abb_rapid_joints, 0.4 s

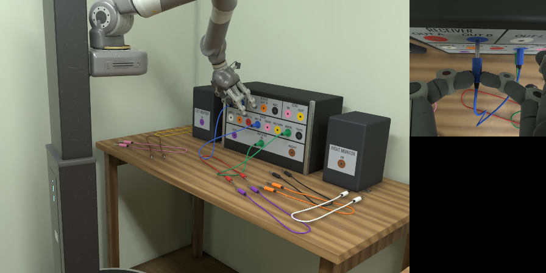R joints 49 67 61 126 75 -51 4, 594 52 225, 43 8 -90, 19 -98 0, 7, tips 0 -17 157, 30 94 176, 0 13 160, -30 94 176. Torso joints 985. Camera -419 -1528 599, 47 84 -27, 88 -48 3
MoveAbsJ [49.3,66.7,60.6,125.8,74.8,-51.1,3.6], vmax, fine, tool0;
g_MoveTo 7.2;
Set_thumb [0.0,-17.4,157.1];
Set_index [30.3,94.0,176.5];
Set_middle [0.0,13.1,160.5];
Set_ring [-30.3,94.1,176.5];
Set_torso [985.0];

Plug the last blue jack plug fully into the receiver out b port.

MoveAbsJ [48.4,66.6,60.5,124.3,75.8,-50.5,2.5], vmax, fine, tool0;
g_MoveTo 0.0;
Set_thumb [0.0,-8.1,151.1];
Set_index [30.3,94.1,176.4];
Set_middle [0.0,-0.1,153.0];
Set_ring [-30.3,94.2,176.4];
